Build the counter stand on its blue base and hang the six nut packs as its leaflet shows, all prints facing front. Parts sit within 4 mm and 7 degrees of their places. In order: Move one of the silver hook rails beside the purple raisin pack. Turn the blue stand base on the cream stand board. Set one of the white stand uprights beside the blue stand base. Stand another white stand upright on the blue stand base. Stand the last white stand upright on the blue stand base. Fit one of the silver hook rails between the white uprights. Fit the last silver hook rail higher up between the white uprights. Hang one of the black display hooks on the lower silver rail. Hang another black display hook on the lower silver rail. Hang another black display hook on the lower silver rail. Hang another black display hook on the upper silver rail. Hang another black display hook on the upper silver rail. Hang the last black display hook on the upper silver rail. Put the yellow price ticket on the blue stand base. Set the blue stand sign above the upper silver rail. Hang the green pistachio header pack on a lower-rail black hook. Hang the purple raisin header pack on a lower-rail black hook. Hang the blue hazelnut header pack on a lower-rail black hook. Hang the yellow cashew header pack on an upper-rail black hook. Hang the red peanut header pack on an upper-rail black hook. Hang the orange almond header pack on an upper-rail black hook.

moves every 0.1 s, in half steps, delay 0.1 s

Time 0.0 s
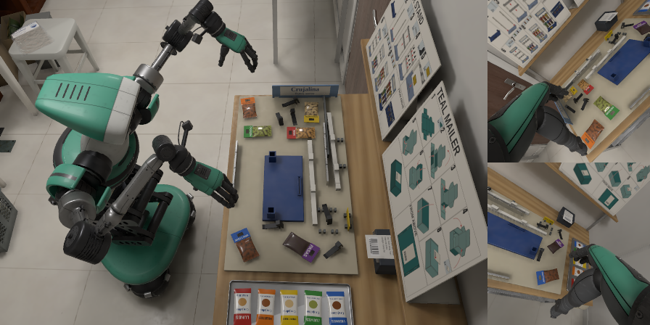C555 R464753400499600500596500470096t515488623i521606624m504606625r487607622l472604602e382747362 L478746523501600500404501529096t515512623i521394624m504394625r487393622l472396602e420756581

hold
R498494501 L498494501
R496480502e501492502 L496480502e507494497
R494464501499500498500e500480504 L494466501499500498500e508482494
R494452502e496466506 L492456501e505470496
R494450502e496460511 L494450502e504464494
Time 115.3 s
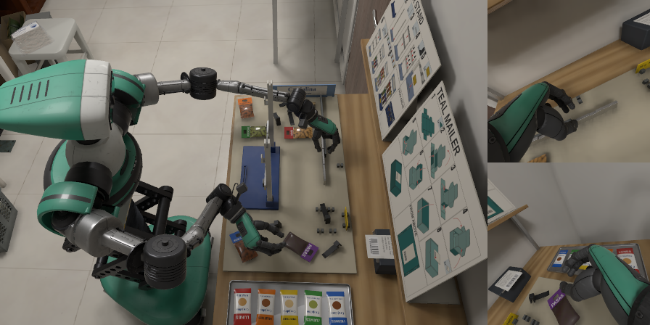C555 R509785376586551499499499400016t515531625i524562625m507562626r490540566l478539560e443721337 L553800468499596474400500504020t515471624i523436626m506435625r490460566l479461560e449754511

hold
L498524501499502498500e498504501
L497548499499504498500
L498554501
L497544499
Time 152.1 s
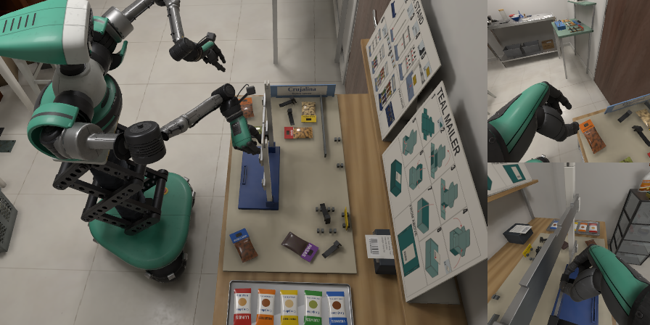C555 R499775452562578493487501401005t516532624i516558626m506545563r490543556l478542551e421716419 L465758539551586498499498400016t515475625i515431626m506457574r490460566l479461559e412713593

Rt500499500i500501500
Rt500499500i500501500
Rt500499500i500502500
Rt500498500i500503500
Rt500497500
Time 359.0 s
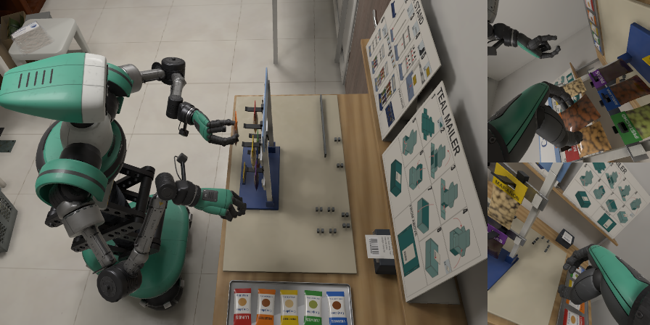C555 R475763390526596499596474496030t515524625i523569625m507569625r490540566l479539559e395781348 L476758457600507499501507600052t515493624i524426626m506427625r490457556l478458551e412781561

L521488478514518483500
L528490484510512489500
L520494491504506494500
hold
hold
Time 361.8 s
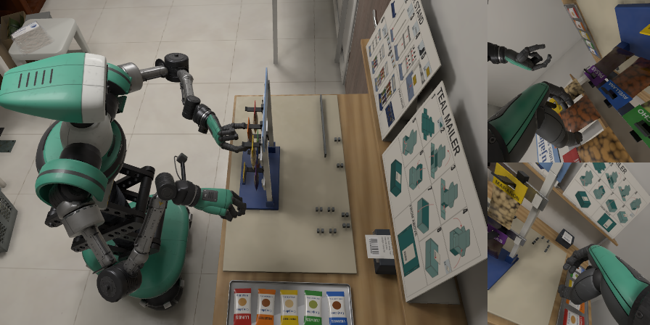C555 R475763390526596499596474496030t515524625i523569625m507569625r490540566l479539559e395781348 L487758452600500491509493599053t514494624i524426626m506427625r490457556l478458551e417776558

Lt501501500i500498500m500498500
Lt501502500i500497500m500497500
Lt501505500i500493500m500493500r500501501l500501501
Lt500504500i500489500m500489500r500503503
Lt500501500r500502506l501502505
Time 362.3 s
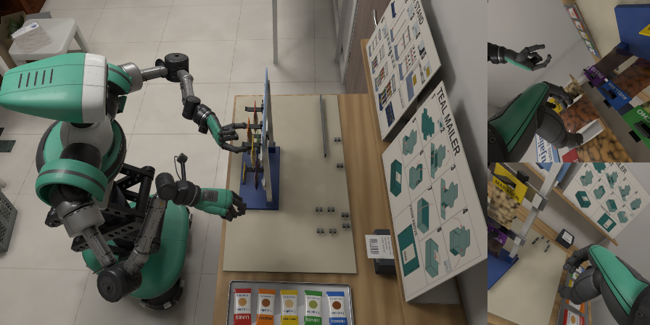C555 R475763390526596499596474496030t515524625i523569625m507569625r490540566l479539559e395781348 L487758452600500491509493599063t514498624i524419626m506421626r490458556l478458551e417776558

Lt501497500i500496499l501501504
Lt501495500r500500503l501501506
L499498503t501495500r500500502l500501504
L500498504t500497500r500500502l500501504
L501498506r500500502l500500502
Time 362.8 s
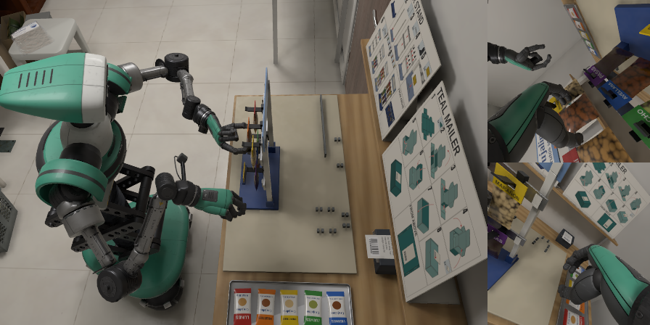C555 R475763390526596499596474496030t515524625i523569625m507569625r490540566l479539559e395781348 L487758453600500491509493599066t515494624i524413625m506414626r490460563l478461558e417775558

L499498507r500500502
Lr500500502
L493498503
L479492502r500500501
L467484504e496488511
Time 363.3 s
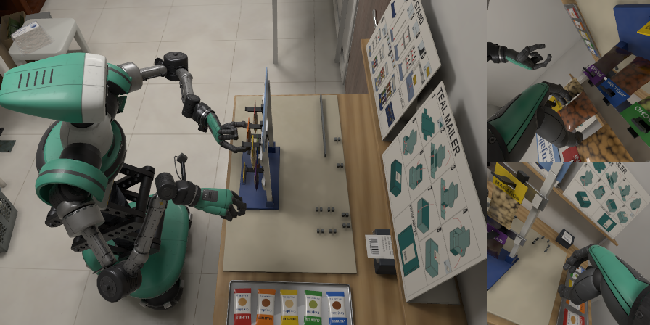C555 R475763390526596499596474496030t515524625i523569625m507569625r490540566l479539559e395781348 L485757454600500491509493599065t515494624i524413625m506414626r490460566l478461560e416775560

L464472503
L472466501
L485476500
hold
hold
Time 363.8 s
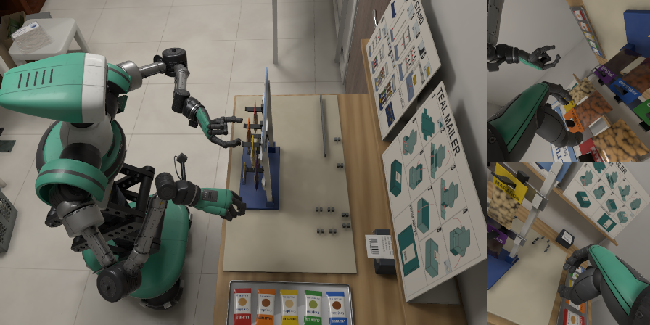C555 R475763390526596499596474496030t515524625i523569625m507569625r490540566l479539559e395781348 L479751454600500491509493599065t515494624i524413625m506414626r490460566l478461560e416772561

hold
hold
L500494500497500499500t500494500i500507500m500506500
L500488500496500500500t500488500i500512500m500511500
L500484500494500501500t500488500i500513500m500512499
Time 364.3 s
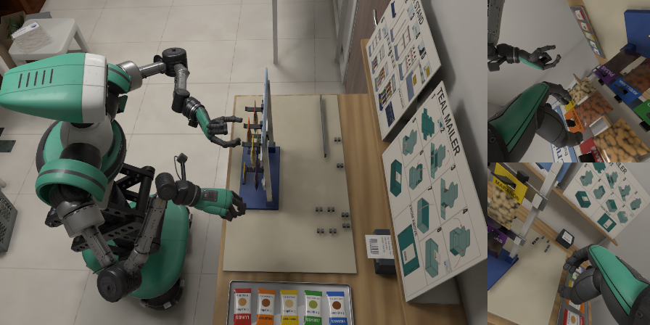C555 R475763390526596499596474496030t515524625i523569625m507569625r490540566l479539559e395781348 L479751454600500491509494599059t515491624i524417625m506417626r490460566l478461560e416772561

L503484501494500501500t500489500i500511500m500512499
L504486500494502501500t500492500i500504500m500505500
L504486500495502498500t500498500i500504500m500504500
L507490501496500500500t500497500
L511494500i500501500
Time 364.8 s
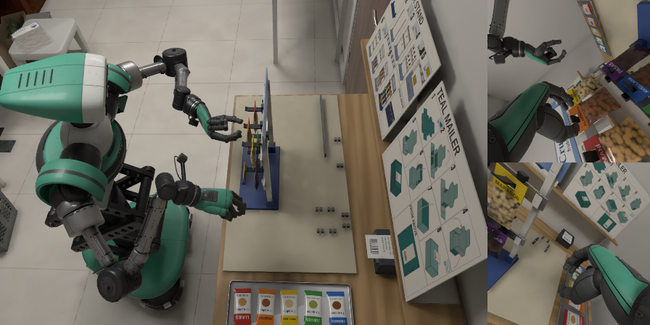C555 R475763390526596499596474496030t515524625i523569625m507569625r490540566l479539559e395781348 L480747454600500491509500600033t515478624i524430625m506430625r490460566l478461560e416772561

L513496499t500493499i500503500m500504499r500499498l501500498
L513498499499500498500t500499500i500500501m501500500r500500501l501500500
L515500500t500496499i500502500m500502500r500500499l500500499
L515500500t500502501i500499500m500499501r500500501l500500501
L515500500
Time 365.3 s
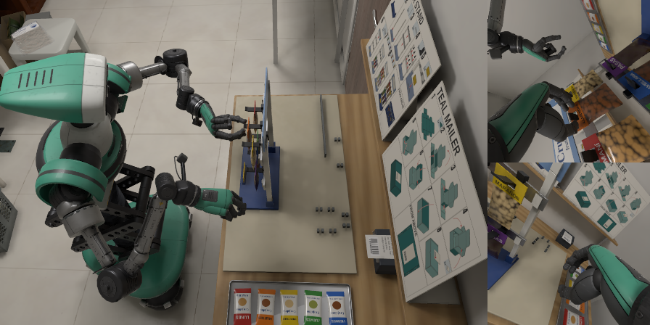C555 R475763390526596499596474496030t515524625i523569625m507569625r490540566l479539559e395781348 L484746454600499491509501600026t515473624i524432625m506432625r490460565l479461559e417772560

L514500498m500499500
L514500498t500501500m500499500
L513500499
L509500500
L500500500
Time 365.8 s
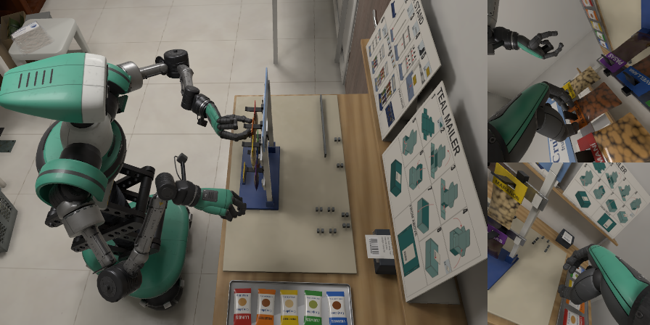C555 R475763390526596499596474496030t515524625i523569625m507569625r490540566l479539559e395781348 L488746454600499491509501600030t515476625i524431625m506431625r490460566l479461560e418771559

L478498501
L458498503
L454500505
L460498502
L477498501
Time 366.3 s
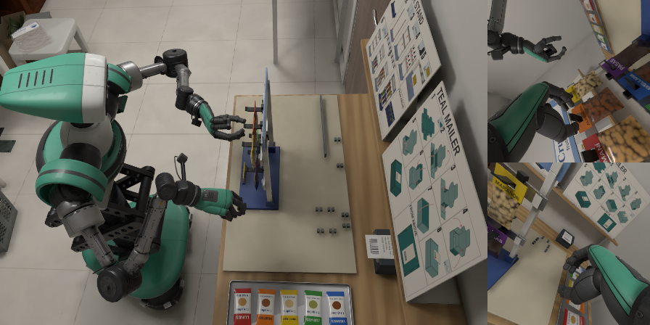C555 R475762390526596499596474496030t515524625i523569625m507569625r490540566l479539559e395781348 L480746454600499491509501600030t515476625i524431625m506431625r490460566l479461560e416772561

L492500501
hold
hold
hold
hold
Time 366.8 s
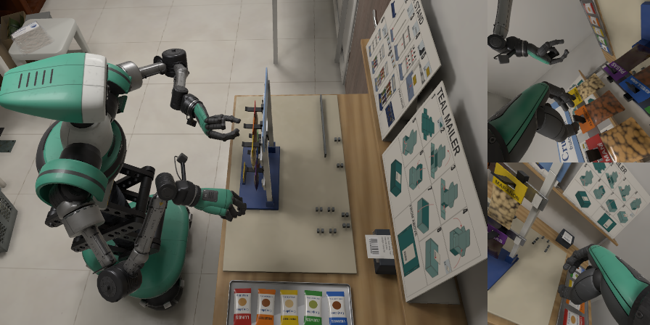C555 R475763390526596499596474496030t515524625i523569625m507569625r490540566l479539559e395781348 L478747455600499491509501600030t515476625i524431625m506431625r490460566l479461560e415772561

hold
hold
hold
hold
hold
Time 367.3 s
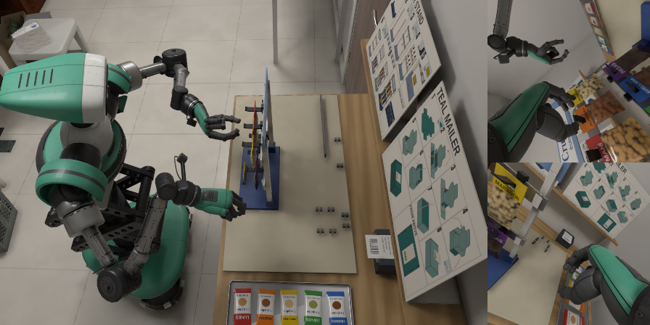C555 R475763390526596499596474496030t515524625i523569625m507569625r490540566l479539559e395781348 L478746455600499491509501600030t515476625i524431625m506431625r490460566l479461560e416772561

hold
L500498504
L500488524503498501500t500506500i500494500m500494500
L498478551503496503500t500511500i500488500m500489500
L497472573504496505500t500514500i500486500m500486500
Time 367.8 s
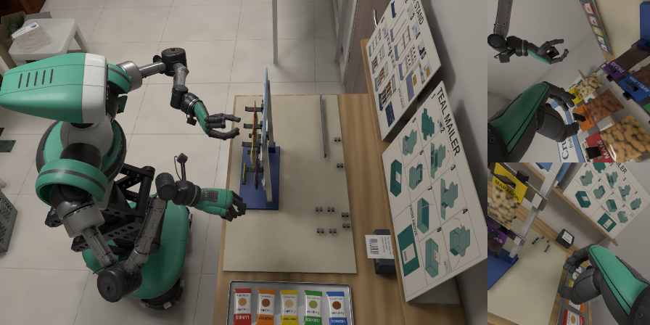C555 R475763390526596499596474496030t515524625i523569625m507569625r490540566l479539559e395781348 L478744460600500492508499600040t515481625i524425625m506425625r490460566l479461560e413769565

L499466588503498507500
L503464597503500507500
L505466602500502504500
L506472600497502499500
L508480593496502495500
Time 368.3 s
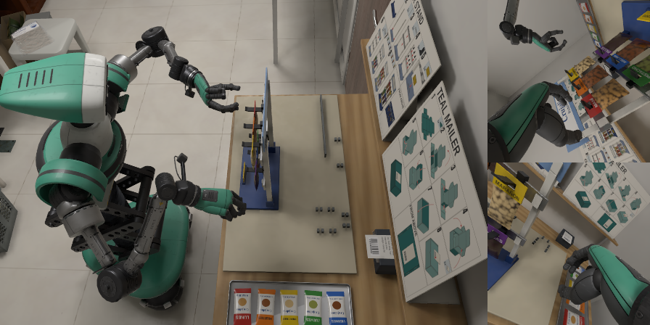C555 R475763390526596499596474496030t515524625i523569625m507569625r490540566l479539559e395781348 L479737484600504492508498600060t515490625i524416625m506416625r490460566l479461560e390756582

L508488579495502493500
L507494562495502493500
L504496535498500496500
L503498512
hold
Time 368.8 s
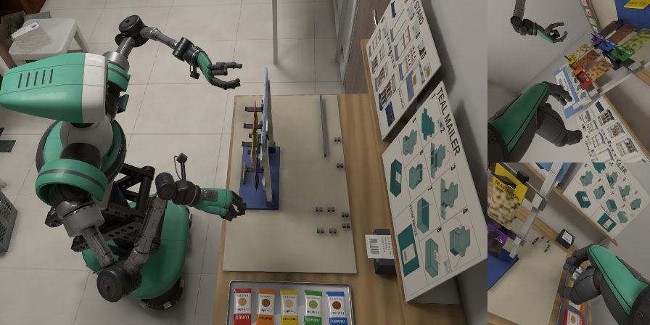C555 R475763390526596499596474496030t515524625i523569625m507569625r490540566l479539559e395781348 L480734500600499491509501600060t515490625i524416625m506416625r490460566l479461560e377752586

hold
hold
hold
hold
hold
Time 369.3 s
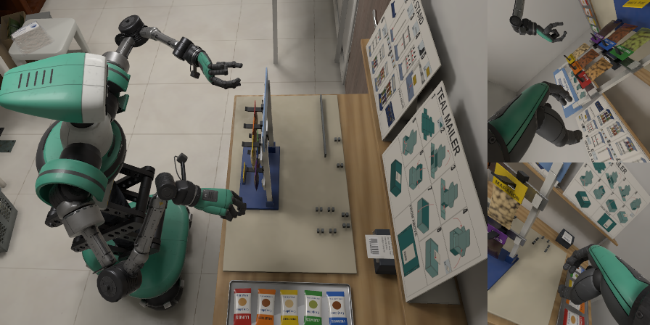C555 R475763390526596499596474496030t515524625i523569625m507569625r490540566l479539559e395781348 L480734500600499491509501600060t515490625i524416625m506416625r490460566l479461560e377752586

hold
hold
hold
hold
